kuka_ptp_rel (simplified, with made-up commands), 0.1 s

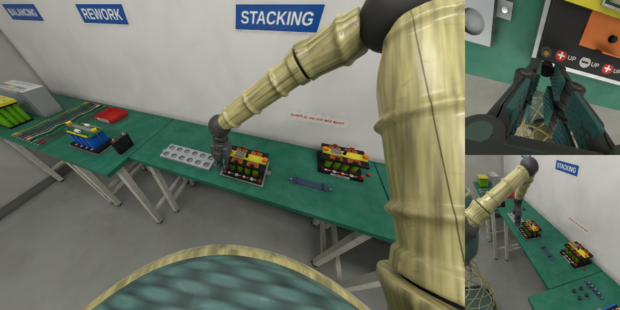R joints 128 0 46 108 -53 -45 88, 609 142 82, 0 0 -100, -20 -98 0, 15. Torso joints 591. Camera 131 13 643, 70 12 -70, 17 -99 0

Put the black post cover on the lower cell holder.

PTP_REL {A1 0.06, A2 0.00, A3 -0.05, A4 0.13, A5 -0.03, A6 0.13, A7 0.07}
GRIP(0.0)
